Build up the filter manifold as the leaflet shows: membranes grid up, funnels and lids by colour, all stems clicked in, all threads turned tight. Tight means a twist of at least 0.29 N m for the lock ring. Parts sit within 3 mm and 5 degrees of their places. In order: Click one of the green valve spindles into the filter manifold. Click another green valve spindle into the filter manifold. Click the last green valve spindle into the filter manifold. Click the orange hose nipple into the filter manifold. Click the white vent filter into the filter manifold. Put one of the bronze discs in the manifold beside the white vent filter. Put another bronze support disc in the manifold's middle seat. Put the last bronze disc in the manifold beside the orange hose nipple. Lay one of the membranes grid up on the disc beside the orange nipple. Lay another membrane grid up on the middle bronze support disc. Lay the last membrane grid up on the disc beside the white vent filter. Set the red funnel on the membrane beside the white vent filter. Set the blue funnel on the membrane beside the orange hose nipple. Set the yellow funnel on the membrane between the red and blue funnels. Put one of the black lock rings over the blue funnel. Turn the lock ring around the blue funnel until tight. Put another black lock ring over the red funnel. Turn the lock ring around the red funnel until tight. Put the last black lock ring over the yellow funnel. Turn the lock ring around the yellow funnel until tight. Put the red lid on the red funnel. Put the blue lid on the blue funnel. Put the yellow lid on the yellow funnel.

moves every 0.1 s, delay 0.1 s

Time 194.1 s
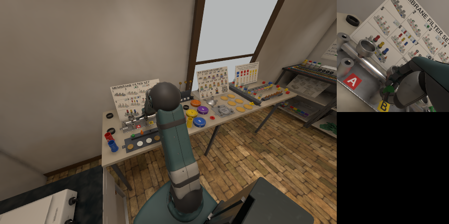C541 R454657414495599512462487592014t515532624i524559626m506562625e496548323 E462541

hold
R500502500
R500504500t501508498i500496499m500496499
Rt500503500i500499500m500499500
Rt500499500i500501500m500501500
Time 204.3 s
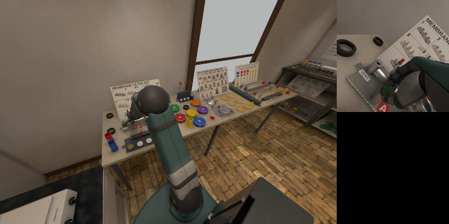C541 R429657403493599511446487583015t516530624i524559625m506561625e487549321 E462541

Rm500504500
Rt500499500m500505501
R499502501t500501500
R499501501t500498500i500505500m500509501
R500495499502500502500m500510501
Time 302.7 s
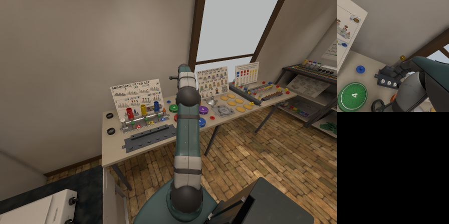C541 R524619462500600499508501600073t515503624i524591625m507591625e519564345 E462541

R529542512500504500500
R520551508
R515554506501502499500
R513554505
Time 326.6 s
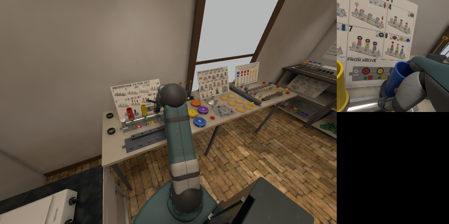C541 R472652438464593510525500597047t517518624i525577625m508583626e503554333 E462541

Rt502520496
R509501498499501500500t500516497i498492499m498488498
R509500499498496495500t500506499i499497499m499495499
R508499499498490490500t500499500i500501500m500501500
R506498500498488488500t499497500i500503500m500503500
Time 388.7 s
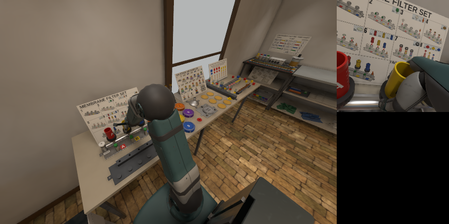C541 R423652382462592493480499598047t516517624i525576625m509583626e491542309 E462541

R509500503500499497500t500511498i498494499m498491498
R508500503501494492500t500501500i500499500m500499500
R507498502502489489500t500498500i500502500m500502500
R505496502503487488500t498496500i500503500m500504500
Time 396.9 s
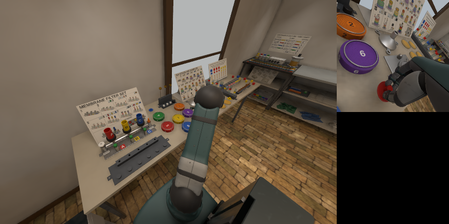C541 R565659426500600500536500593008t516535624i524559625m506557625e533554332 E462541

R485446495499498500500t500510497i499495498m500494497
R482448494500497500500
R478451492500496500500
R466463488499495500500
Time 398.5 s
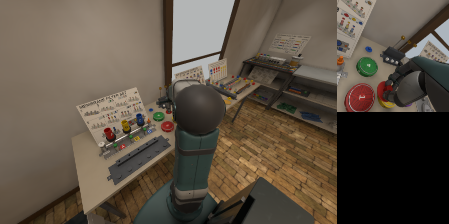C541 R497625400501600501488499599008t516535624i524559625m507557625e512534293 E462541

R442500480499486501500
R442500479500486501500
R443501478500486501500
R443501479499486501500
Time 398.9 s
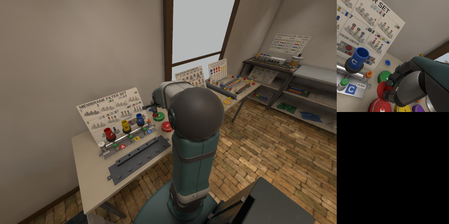C541 R474625392501600500469500595008t516535624i524559625m507557625e511534289 E462541

R442501479499486501500
R442501478500487501500
R442500478500487501500
R442500478500487501500
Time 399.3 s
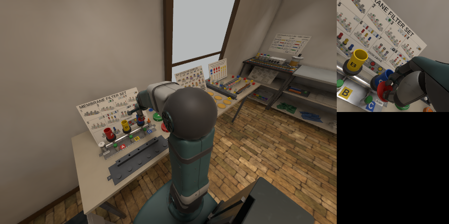C541 R452625383501600500450500587008t516535624i524559625m507557625e508534290 E462541

R443501478499487500500
R443500477500488501500
R443501477500488501500
R443501478500489501500
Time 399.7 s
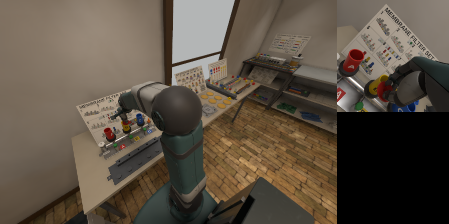C541 R429625375501600500435500576008t516535624i524559625m507557625e502536294 E462541

R446502479500489501500
R456505482500492501500
R468508486500494501500
R482506492
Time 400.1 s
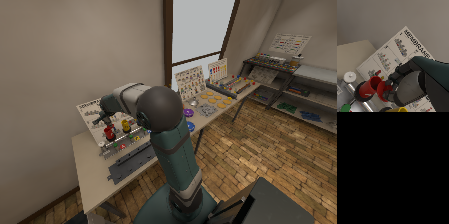C541 R408626367500600500424500565008t516535624i524559625m507557625e493538298 E462541

hold
R498500498
hold
hold
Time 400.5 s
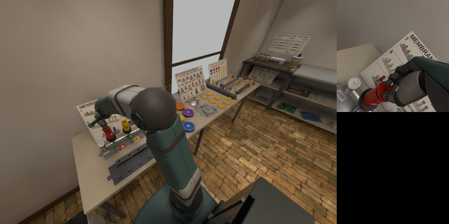C541 R403627365500600500422500563008t516535624i524559625m507557625e490539299 E462541

hold
R500501501
R501503502
R501505502
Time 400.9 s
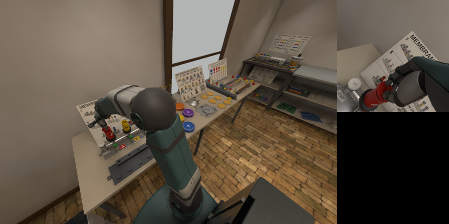C541 R403628365500600500423499563008t516535624i524559625m507557625e490539299 E462541

R501506501
R500507500
R500506500
R500505500
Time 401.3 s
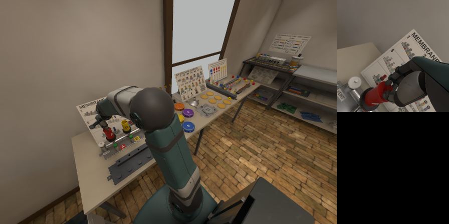C541 R403630366500600500423500563008t516535624i524559625m507557625e490539299 E462541

R500506500
R500506500499500499500
hold
hold
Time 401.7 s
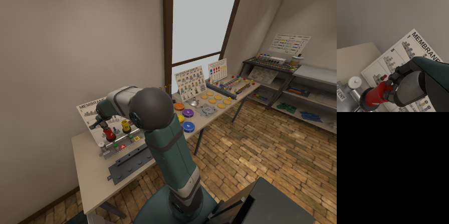C541 R403631366500600500423500563008t516535624i524558625m507557625e489540300 E462541

hold
R500503500t501509497i499496499m499493497
R500500500t501507498i499497499m499495498
Rt500502499i500499499m500498499
R501500500t500499500i500501500m501502500
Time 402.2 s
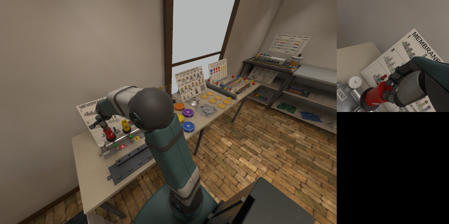C541 R403630366500600500423500563008t516535624i524559625m506557625e489540300 E462541

Rt500497500i500503500m501504500
Rt500495500i500505500m500506500
Rt500495500i500506500m500508500
Rt499497500i500504500m499506500
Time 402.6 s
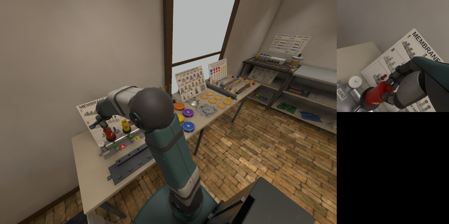C541 R403631366500600500423500563016t516531624i524562625m507562625e489540300 E462541

Rm500503500
R500498500
R500487500
R501474502500501500500t500496500i500504500m500503500
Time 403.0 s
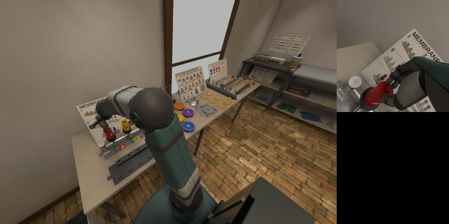C541 R403630365501600500423500563022t515529624i524565625m507566625e489540299 E462541

R506464511500503500500
R512462523500505500500
R519472535500507500500
R524484543500509500500
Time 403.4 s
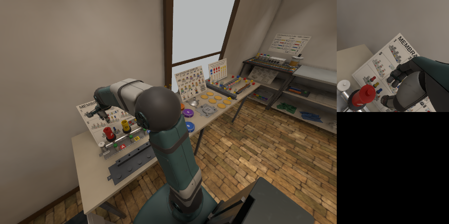C541 R407615372500600500426500567029t515525624i524569625m507569625e493538298 E462541

R526491547500510500500
R527493548500510500500
R528493548501510500500
R528493549501509500500
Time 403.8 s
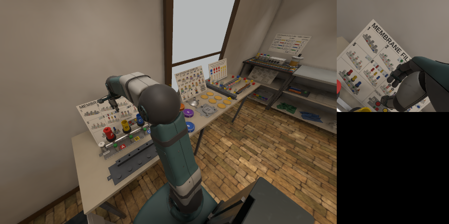C541 R417611391500600499437501578029t515525624i524569625m507569625e493540304 E462541

R528493549501509500500
R528494548500509500500
R529493548500509500500
R529493549501508500500
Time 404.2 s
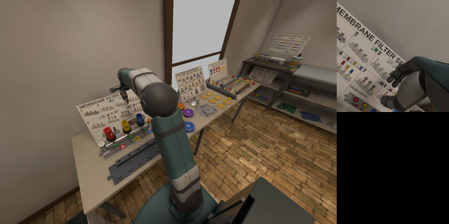C541 R429608412500600499448501586029t515525624i524569625m507569625e493543313 E462541

R528493548501508500500
R528493548500508500500
R528493548500507500500
R527498546501507500500
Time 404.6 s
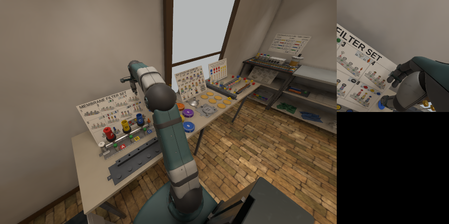C541 R440605432500600499459501591029t515525624i524569625m507569625e492550325 E462541

R522515537501505500500
R516534527501504500500
R512546520501503500500
R511550517501502500500
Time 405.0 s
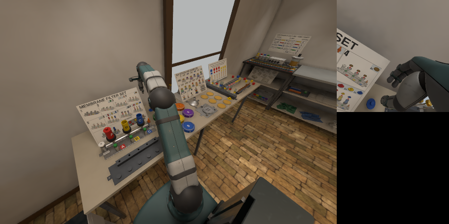C541 R448614447500600499466501594029t515525624i524569625m507569625e492560337 E462541

R510551517501502500500
R509551516500502500500
R509550516500502500500
R510550516501502500500
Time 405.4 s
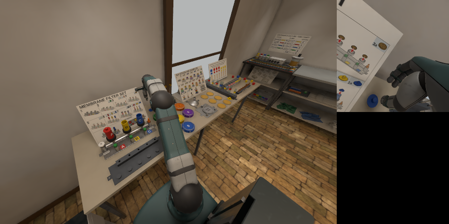C541 R452636454500600499469501595029t515525624i524569625m507569625e492567344 E462541

R509550515501502500500
R508549513500502500500
R506541509
R503531505
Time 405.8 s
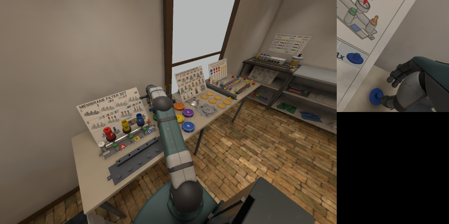C541 R456657460500600499471501596029t515525624i524569625m507569625e492578351 E462541

R502517502
hold
hold
hold
R499507501t500503500i500497500m500497500
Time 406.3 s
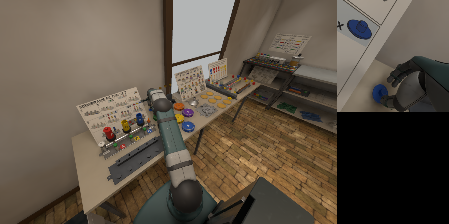C541 R457663461500600500471500596029t515525624i524569625m507569625e492583354 E462541

R499514503
R500517503
R500514501t500504499i499501500
R500508500t500501500i500499500
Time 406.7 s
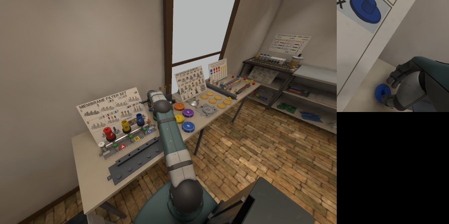C541 R456668461501600499471501596024t515527624i524567625m507566625e492586355 E462541

R500503500t500503499i499500500m500499500
Rt501506499i500498500m499497499
Rt500503501i500497501m500496501
Rm500496501
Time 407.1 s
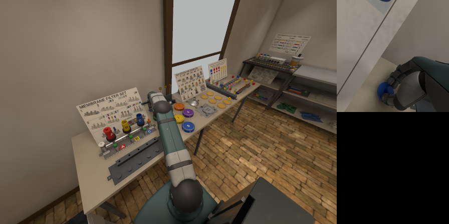C541 R456670462500600500471500596020t515531623i523566625m507565625e491587355 E462541

Rt499501501i500496501m500496501
Rt500504500i500494500m500494500
Rt500505500i500493500m500494500
Rt500501500i500493500m500499500
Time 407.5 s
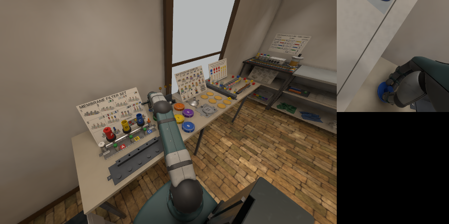C541 R456670461500600500471500596013t515533625i524562626m506560626e491587355 E462541

Ri500493499m500500499
Rt500506498i499498499m500496498
Rt501511497i499498498m500494498
hold
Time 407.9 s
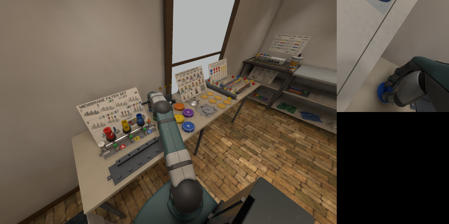C541 R456670461500600500471500596010t515533625i524556626m507559626e491587355 E462541

Ri499497498
Ri499496499
hold
hold
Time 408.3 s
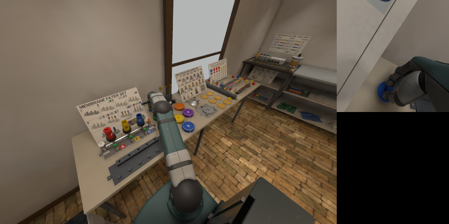C541 R456670461500600500471500596008t515534625i524558625m507558626e491587355 E462541

R500487497m499494498
R499473494
R498459488t500510497
R497453482500499500500
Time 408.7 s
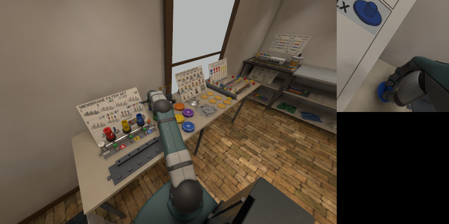C541 R456665460500600500471500596008t516534625i524557626m506558626e492583354 E462541

R496450478500498500500i499495498
R496451476t500512496m500494497
R496451475500498500500
R495451474
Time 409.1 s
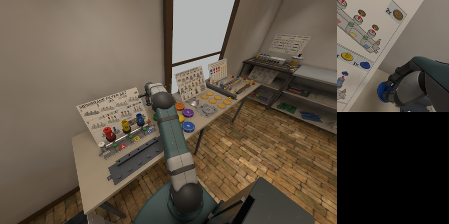C541 R455644452500600500470500595008t515535625i524557625m506558626e493567344 E462541

R494456469499498500500
R494463463499497500500
R492476456499496499500
R491488449499495500500
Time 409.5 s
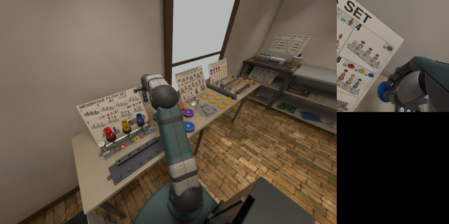C541 R453625438500600501466499594007t515535624i524557625m506558626e495553331 E462541

R490496446499495500500
R490499446499494500500
R490501446499494500500
R490503449499494500500
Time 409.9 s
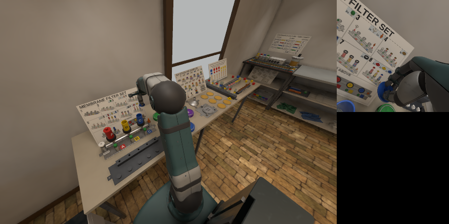C541 R449622416500600501459499591007t515535624i524557625m506558626e498542314 E462541

R492510463499495500500
R495517479
R496514491499499500500
R498505497
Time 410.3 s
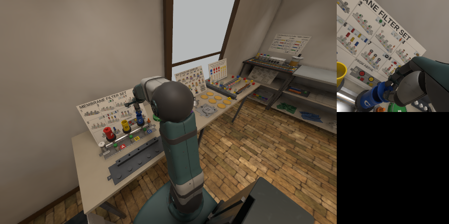C541 R446626400500600501454499589007t515535624i524557625m506558626e501538304 E462541

hold
hold
R500502500
R501504499
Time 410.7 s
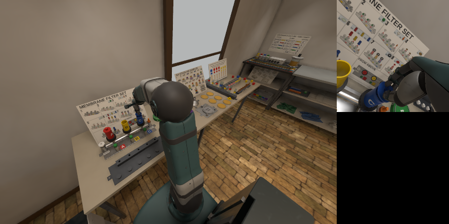C541 R446627399500600500453500588007t515535624i524557625m506558626e500538304 E462541

R501506500
R500506500
R500506500
R500506500
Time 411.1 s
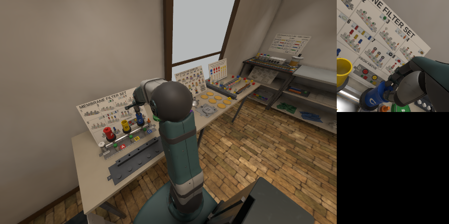C541 R446629399500600500453500588007t515535624i524558625m506558626e500539305 E462541

R500507499
R500506499
hold
hold
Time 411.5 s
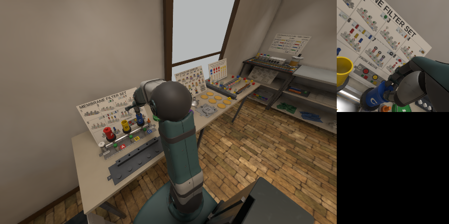C541 R446631399500600501453499588007t515535624i524557625m506558626e500539306 E462541

R500503500
R500500500t500508498i499496499m500495498
Rt500503499i500499499m500498499
Rt500499500i500501500m500501500
Rt500497500i500503500m500503500
Rt500495500i500505500m500505500
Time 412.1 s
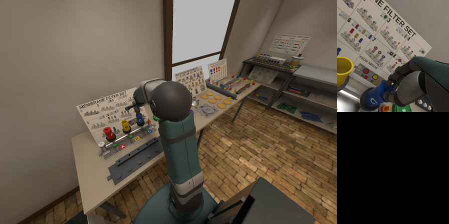C541 R446631399500600500453500588009t515534624i524558625m506559626e500539306 E462541

Rt500493500i500507500m500507500
Rt500493500m500507500
Rt500494500i500503500m500503500
R500497500t500499500
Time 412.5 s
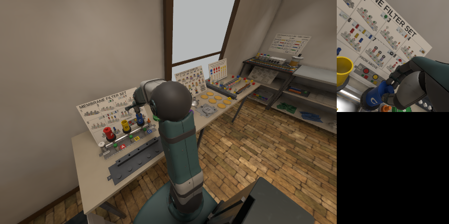C541 R446631399500600500453500588022t515528624i524565625m506565625e500539306 E462541

R500486500t500502500
R499474497
R497471485500498500500m500499500
R494474472500495500500i500499500
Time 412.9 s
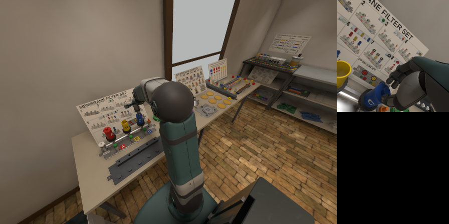C541 R446625399500600500453500588023t515528624i524566625m506566625e501538303 E462541

R490486458500493500500
R488499449499492500500
R487505446499491500500
R486507445499490500500
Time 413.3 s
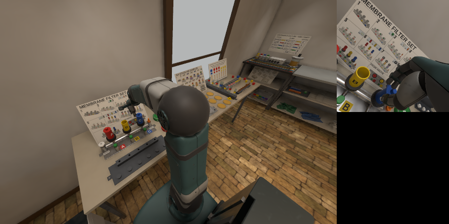C541 R442619383500600501445500584022t515528624i524565625m506565625e506535291 E462541

R486507444499489500500
R486506443499488500500
R485506443499488500500
R485507443499487500500
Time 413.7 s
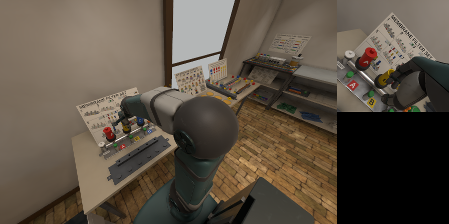C541 R438621359500600501433500574022t515528624i524565625m506565625e513533280 E462541

R485507442499486500500
R484506442499486500500
R485507442499485500500
R485509444499485500500
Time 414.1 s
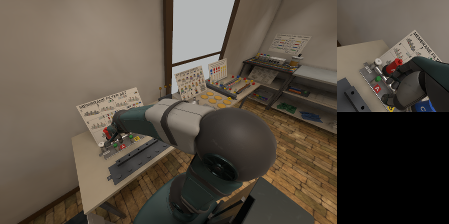C541 R432624336500600501419500559022t515528624i524565625m506565625e521534274 E462541

R488512455499488500500
R491514468499492500500
R494510481499496500500
hold
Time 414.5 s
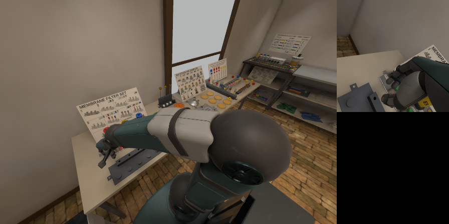C541 R428629319501600501410500544022t515528624i524565625m506565625e525534274 E462541

hold
hold
hold
hold
